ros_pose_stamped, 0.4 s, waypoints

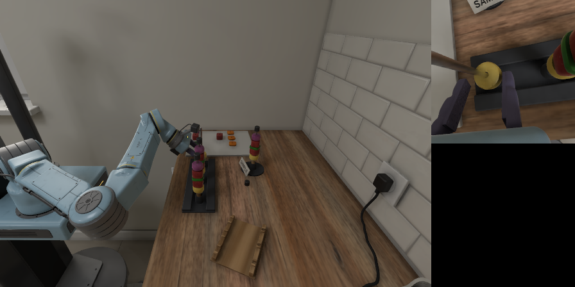R 606 94 72, 74 0 -67, 0 -100 0, 44. Camera 668 -561 503, 0 87 -50, 100 0 1
pose: {position: {x: 0.6056, y: 0.0945, z: 0.0716}, orientation: {x: -0.913, y: -0.001, z: -0.407, w: 0.001}}
gripper: {position: 0.0444}

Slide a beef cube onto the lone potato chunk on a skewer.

pose: {position: {x: 0.5668, y: 0.1197, z: 0.0856}, orientation: {x: -0.914, y: -0.005, z: -0.406, w: 0.002}}
gripper: {position: 0.0413}
